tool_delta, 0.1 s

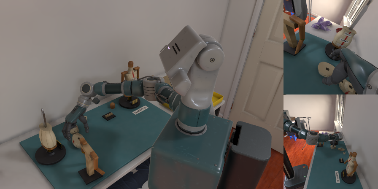R -263 814 899, 15 97 -21, -79 -1 -61, 78, tips 15 0 124, 24 93 126, 6 93 126, -10 41 67, -21 39 60. Base. Camera 891, 3 54 84, 100 -5 0

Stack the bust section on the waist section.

R498500507500500500501t500500500i500500500m500500500l499500500 B500500500
